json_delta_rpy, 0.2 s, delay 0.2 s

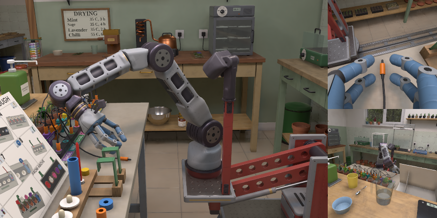R 625 376 857, -74 20 -64, 25 97 1, 24, tips 18 -20 147, 18 20 147, -18 20 147, -18 -20 147. Base. Camera 437 1382 1295, 3 -95 -30, -100 -2 -2

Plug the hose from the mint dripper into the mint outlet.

{"arm": {"position": {"x": -3.2, "y": -0.1, "z": -5.5}, "rotation": {"roll": -0.4, "pitch": -0.2, "yaw": -0.5}, "grip": 0.00, "thumb": {"thumb_x": 0.0, "thumb_y": 12.0, "thumb_z": -5.0}, "index": {"index_x": 0.0, "index_y": -16.9, "index_z": -7.0}, "middle": {"middle_x": 0.0, "middle_y": -16.6, "middle_z": -7.0}, "ring": {"ring_x": 0.0, "ring_y": 16.6, "ring_z": -7.0}}}
